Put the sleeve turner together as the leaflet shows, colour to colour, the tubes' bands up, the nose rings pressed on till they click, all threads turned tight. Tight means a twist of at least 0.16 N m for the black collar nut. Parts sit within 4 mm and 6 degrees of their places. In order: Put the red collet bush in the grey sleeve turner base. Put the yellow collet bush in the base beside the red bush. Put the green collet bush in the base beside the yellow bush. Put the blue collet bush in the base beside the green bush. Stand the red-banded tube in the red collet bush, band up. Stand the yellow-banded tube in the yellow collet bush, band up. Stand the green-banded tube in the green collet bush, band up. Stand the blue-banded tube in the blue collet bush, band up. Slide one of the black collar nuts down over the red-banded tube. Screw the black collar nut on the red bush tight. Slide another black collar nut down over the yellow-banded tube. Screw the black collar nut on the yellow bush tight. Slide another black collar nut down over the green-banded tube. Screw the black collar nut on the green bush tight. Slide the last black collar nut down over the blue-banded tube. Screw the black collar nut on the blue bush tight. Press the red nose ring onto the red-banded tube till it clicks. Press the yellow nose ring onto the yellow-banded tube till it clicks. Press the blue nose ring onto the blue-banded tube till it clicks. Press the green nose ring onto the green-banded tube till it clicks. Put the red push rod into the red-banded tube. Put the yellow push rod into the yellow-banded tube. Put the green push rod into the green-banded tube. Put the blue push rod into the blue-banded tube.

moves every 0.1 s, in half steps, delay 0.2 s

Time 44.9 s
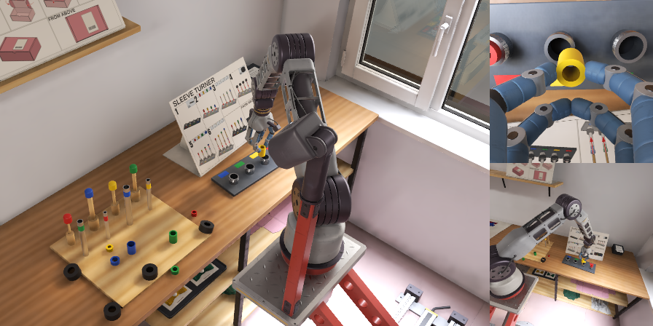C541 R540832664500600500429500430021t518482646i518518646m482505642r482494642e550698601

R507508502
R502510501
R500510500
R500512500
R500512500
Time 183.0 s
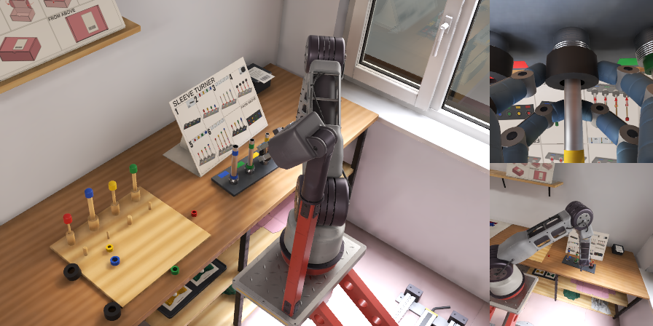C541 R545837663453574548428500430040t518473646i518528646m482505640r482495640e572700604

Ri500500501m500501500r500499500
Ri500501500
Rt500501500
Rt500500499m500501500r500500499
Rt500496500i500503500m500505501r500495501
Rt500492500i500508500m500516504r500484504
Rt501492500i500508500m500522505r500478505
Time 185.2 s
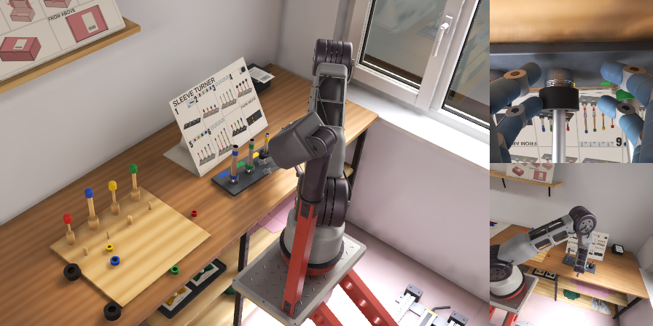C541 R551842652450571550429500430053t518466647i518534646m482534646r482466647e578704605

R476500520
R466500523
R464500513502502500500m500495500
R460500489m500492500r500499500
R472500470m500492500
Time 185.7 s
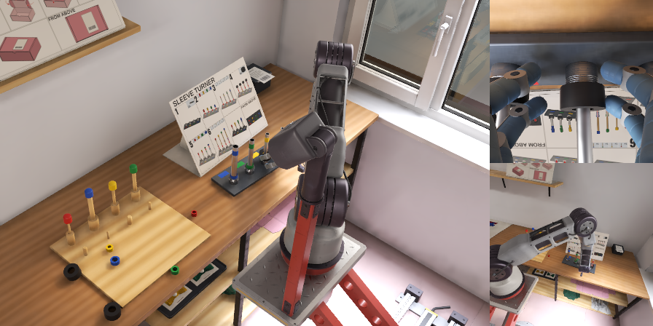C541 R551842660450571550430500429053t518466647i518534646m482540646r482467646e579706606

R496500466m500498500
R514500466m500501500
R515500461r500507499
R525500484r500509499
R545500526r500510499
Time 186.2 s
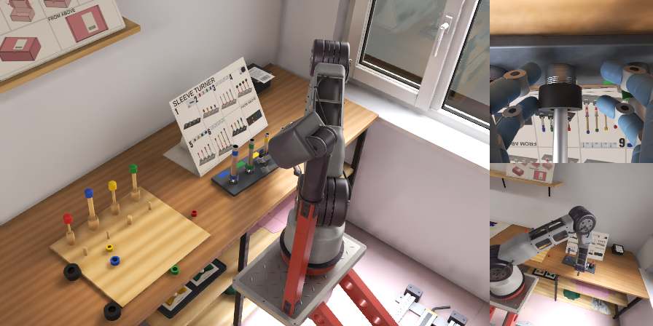C541 R549842654451571551429501430053t518466647i518534646m482533646r482460647e577704606

R545500549
R510500535r500501500
R476500520r500498500
R466500523r500497501
R464500513m500494500
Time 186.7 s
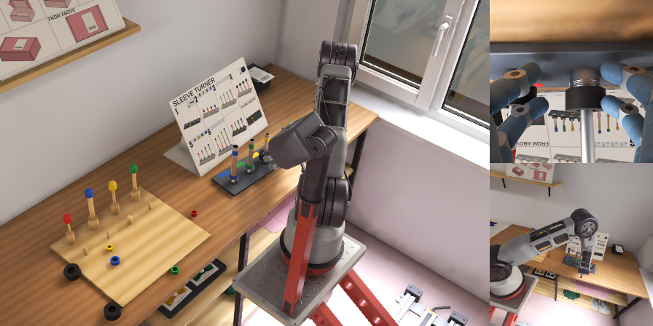C541 R554842658450571550429500429053t518466647i518534646m482538646r482469646e582705605

R462500489m500492500
R472500470m500492500
R498500466m500498500
R514500466m500501500
R513502462r500507499
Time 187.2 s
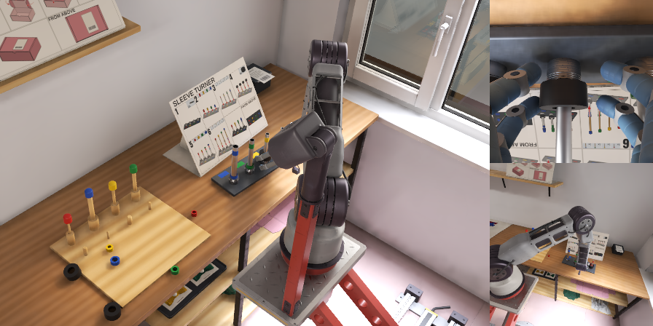C541 R547842657451571550429501430053t518466647i518534646m482532647r482461648e575705606

R523502484r500509498
R547500526r500510498
R545500549r500508499
R509500537r500500501
R476500520r500498501
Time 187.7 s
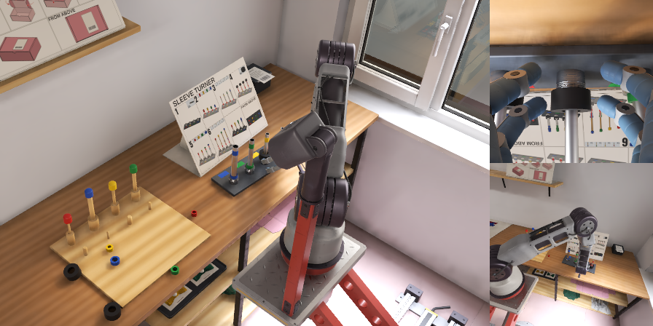C541 R555842656451571551429500430053t518466647i518534646m482534647r482468646e580705605

R466500523
R466500512m500494500r500498500
R462500489m500492500
R474500469m500492499
R496500466m500498500
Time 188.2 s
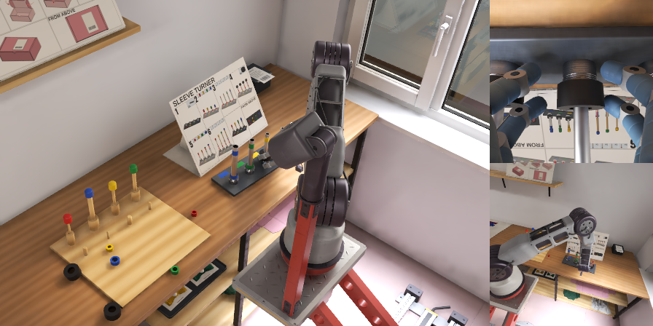C541 R549842660450571550429500429053t518466647i518534646m482537647r482467647e578706606

R512500466m500501500
R513500462r500507499
R523502484r500509499
R547500526r500510499
R545500549
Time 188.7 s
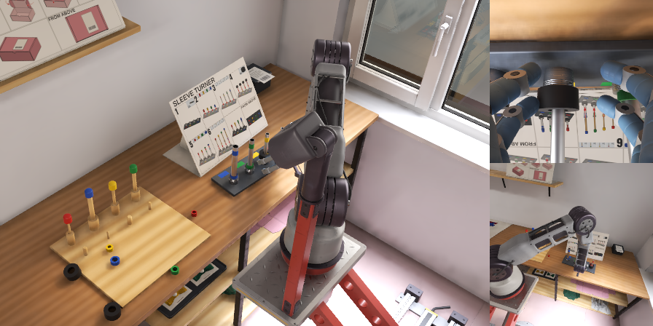C541 R549842652451571551429501430053t518466647i518534646m482533647r482460647e577704606

R510500535r500501500
R476502520r500498500
R466500523
R464500513m500495500
R462500489m500492500
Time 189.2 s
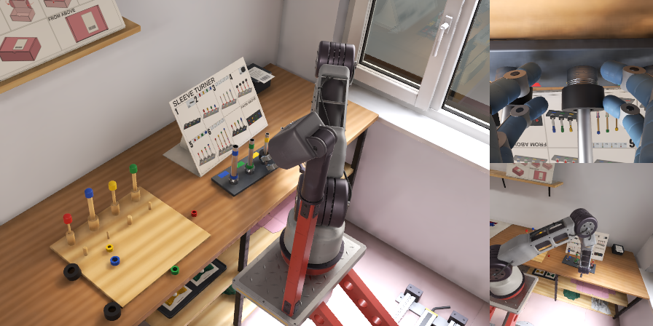C541 R553843659450571550429500429053t518466647i518534646m482539647r482468646e581706606

R474500469m500492500
R496500466m500498500
R512500466m500501500r500503500
R513502462r500507500
R525502484r500509500
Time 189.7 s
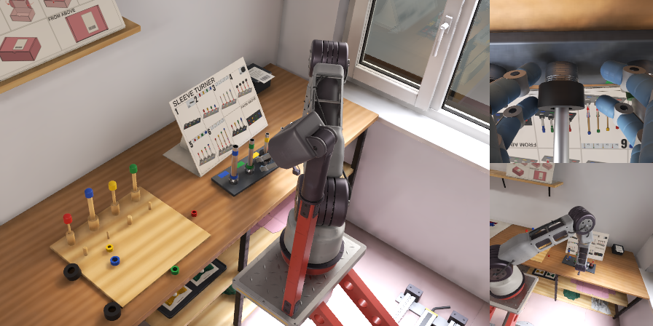C541 R548843655451571551429501430053t518466647i518534646m482532647r482460647e576705606

R547500526r500510499
R545500549r500508499
R508500535r500501500
R476500520r500498500
R466500523m500496500
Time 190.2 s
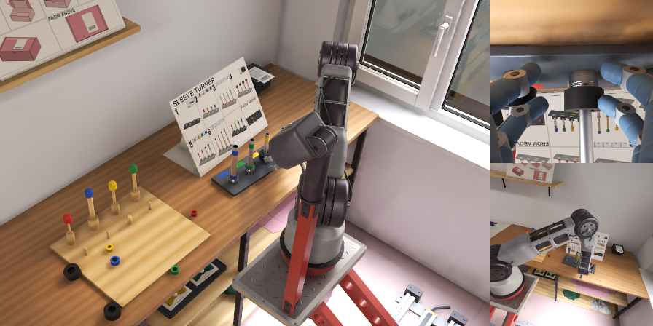C541 R556843658450571550429500430053t518466647i518534646m482537647r482469646e582705605

R466500512m500494500r500498500
R462500489m500492499
R474500469m500492499
R496500466m500498500
R514500466m500501500
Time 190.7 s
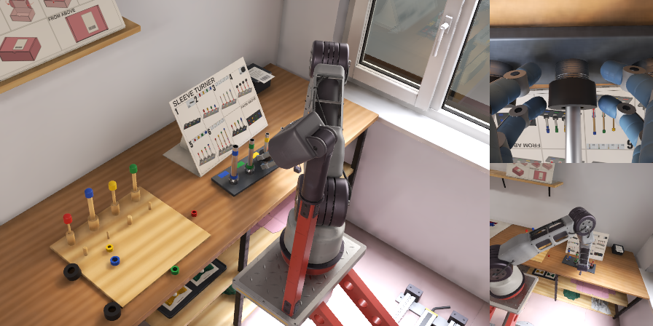C541 R547843658451571550429500430053t518466647i518534646m482534646r482466647e576706606

R513502462r500507499
R523502484r500508499
R545500526r500510499
R545500549
R510500535r500501500
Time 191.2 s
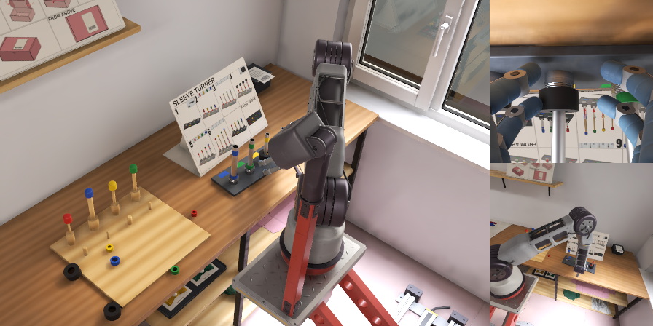C541 R551843653451571551429501430053t518466647i518534646m482534646r482465646e578705606

R476500520r500498500
R466500523
R471500515m500495500
R480500495m500492500
R490500484m500492500
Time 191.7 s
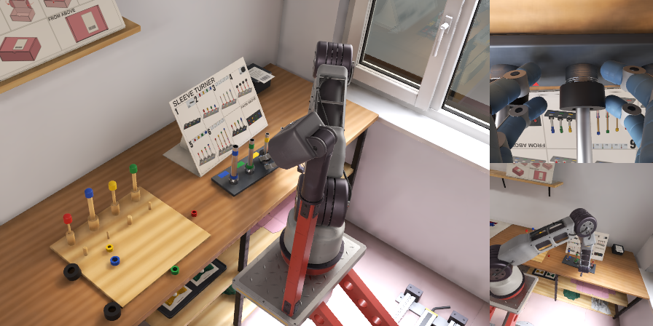C541 R551843660450571550429500429053t518466647i518534646m482540646r482467646e579706606

R495500489m500494500
Rm500499500
Rm500502500
hold
R498500499
R486500495
R479500491
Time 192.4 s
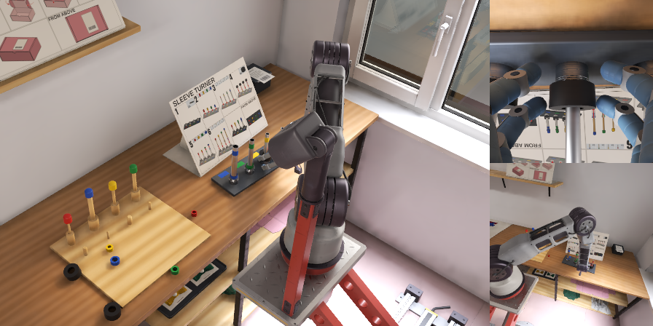C541 R549843658451571550429500430053t518466647i518534646m482533647r482467646e577706606

R491500482
R510500473r500503500
R516502465r500507500
R517502467r500509500
R536500504r500511499
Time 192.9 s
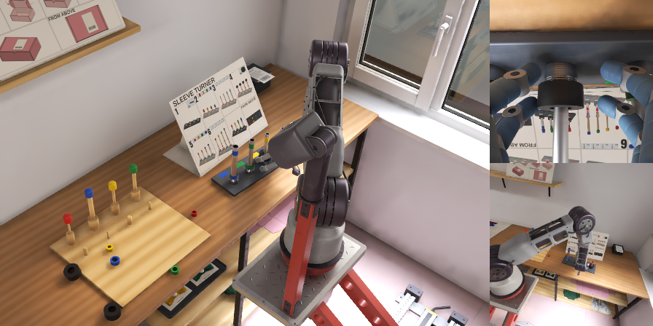C541 R548843655451571551429501430053t518466647i518534646m482534647r482459647e577705606

R551500541r500511499
R532500548r500505499
R492500527r500499500
R468500520r500497500
R466500521m500495500
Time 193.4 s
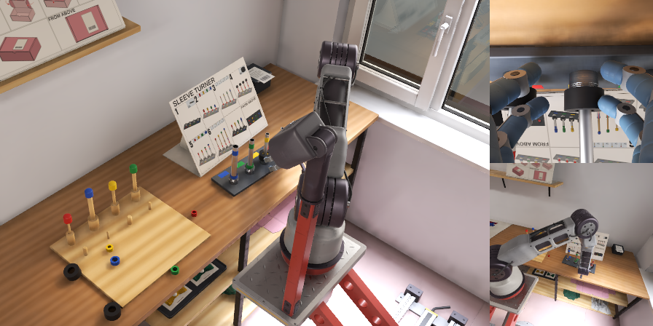C541 R556843658450571550429500430053t518466647i518534646m482536647r482470646e582706606

R464500503m500493500r500498500
R466500477m500491500
R483500465
R508500465m500499500
R516502463m500502500
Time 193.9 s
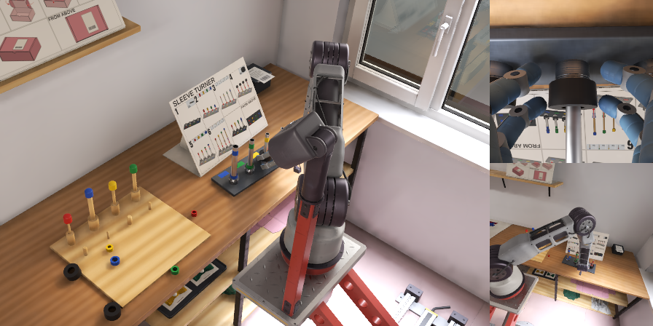C541 R547843658451571550429501430053t518466647i518534646m482533647r482463647e575705606

R517502467r500508500
R534500504r500509500
R552500543r500510499
R530500546r500504499
R490500525r500499500
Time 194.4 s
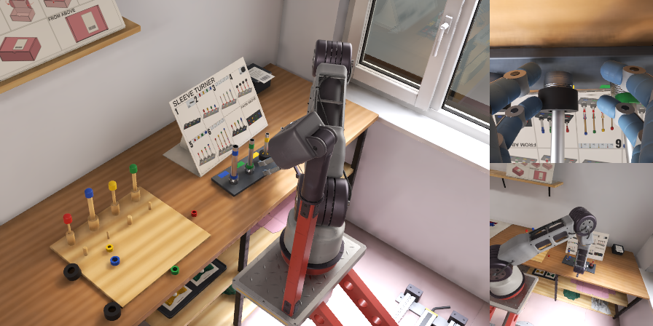C541 R551843652451571550429501430053t518466647i518534646m482534647r482465647e579705606

R467500518
R466500523m500495500
R464500503
R464500478m500492499r500499500
R483500465
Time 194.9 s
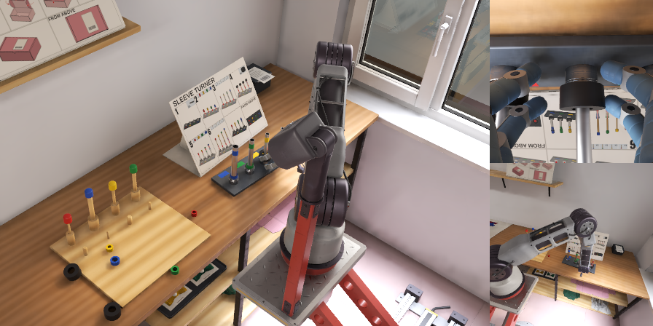C541 R551843660450571550429500429053t518466647i518534646m482539647r482467647e578706606

R508500467m500499500
R516502463m500501500r500506499
R517502467r500508499
R534500504m500501500r500509499
R551500541r500509499
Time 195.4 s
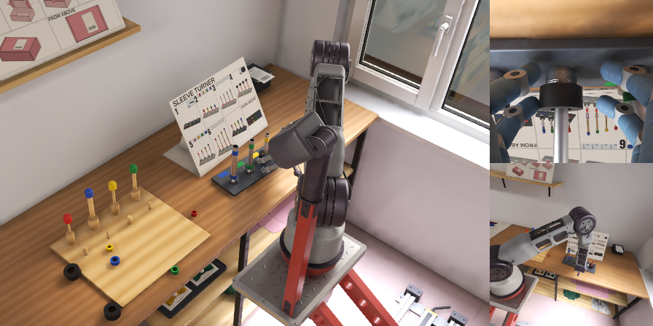C541 R549843654451571551429500430053t518466647i518534646m482533646r482460647e577705606

R530500546r500504500
R490500525r500499500
R468500520
R466500521
R464500503m500493500
